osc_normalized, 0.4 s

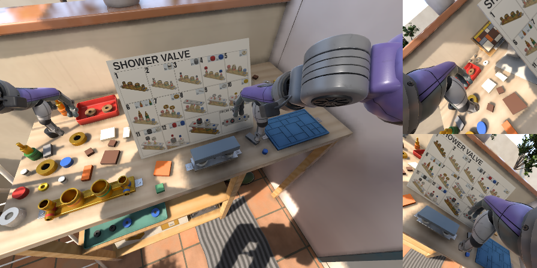R 456 -116 173, 0 -1 -100, 93 36 -1, 75, tips 15 2 124, 24 92 126, 6 92 126, -10 40 66. L 490 378 142, 0 0 -100, -100 -1 0, 52, tips 15 -13 124, 23 -80 125, 6 -80 126, -10 -40 66. Base. Head 0 52. Camera 173 0 489, 62 0 -78, 0 -100 0

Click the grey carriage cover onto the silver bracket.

done
